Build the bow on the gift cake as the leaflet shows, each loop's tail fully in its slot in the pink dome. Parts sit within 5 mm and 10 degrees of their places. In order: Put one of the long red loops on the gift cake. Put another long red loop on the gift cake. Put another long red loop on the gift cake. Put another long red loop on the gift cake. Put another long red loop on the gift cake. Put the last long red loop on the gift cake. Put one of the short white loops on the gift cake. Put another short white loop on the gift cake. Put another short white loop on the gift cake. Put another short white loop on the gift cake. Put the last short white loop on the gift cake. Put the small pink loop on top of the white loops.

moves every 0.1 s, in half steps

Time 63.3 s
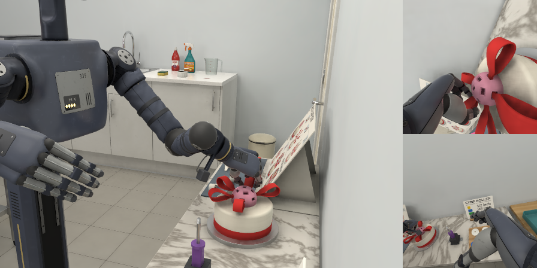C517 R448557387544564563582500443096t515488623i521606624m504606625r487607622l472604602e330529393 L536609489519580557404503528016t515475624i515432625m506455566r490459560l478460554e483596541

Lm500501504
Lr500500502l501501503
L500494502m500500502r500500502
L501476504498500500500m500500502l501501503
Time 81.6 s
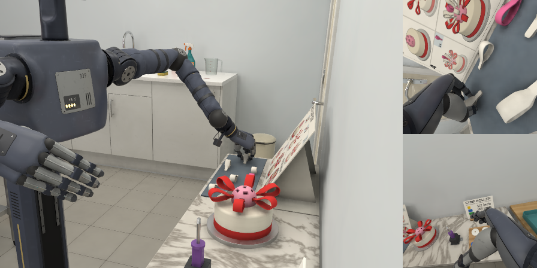C517 R448557387544564563582500443096t515488623i521606624m504606625r487607622l472604602e330529393 L548632604514587548404500528004t515467624i515439626m506457574r490460566l479461560e474536630

Lt499500500i500502500
Lt501496499i501504499m500500499r500500499l500500499
L500498500t501493498i501507498m500500497r500500497l500500497
L500490500i501506498l501500497
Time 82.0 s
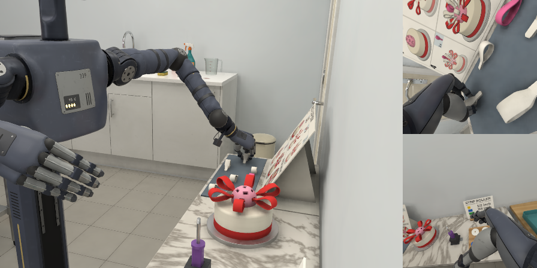C517 R448557387544564563582500443096t515488623i521606624m504606625r487607622l472604602e330529393 L548632604514587548404500528003t515467624i516441626m506456573r490460565l479461559e474536630

L500482500t501492498i501507498m500500497r500500497
L500470500m500500497r500500497l501499497
L499464498m500500497
L500466498m500500497r500500497
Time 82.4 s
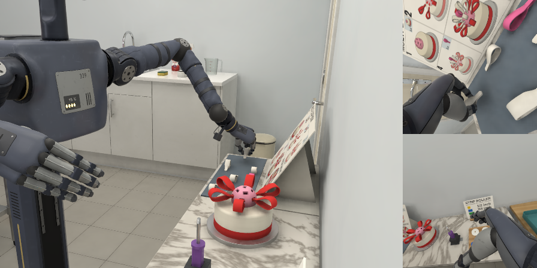C517 R448557387544564563582500443096t515488623i521606624m504606625r487607622l472604602e330529393 L548625604514587548404500528002t515466624i516441626m506456569r491460561l479460555e477526627

L500476502m500500497r500500497l500500498e510462486
L500486502
Lm500500497r499499498l500499498
hold
hold
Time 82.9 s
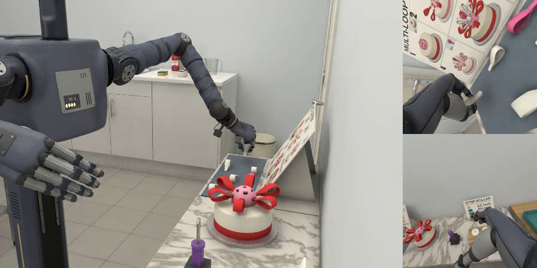C517 R448557387544564563582500443096t515488623i521606624m504606625r487607622l472604602e330529393 L548623604514587548404500528002t515466624i516441626m506456565r490459558l479459552e478521625

Lt502492498m500499499r500499499
Le492512508
Le487518513
Le487520513
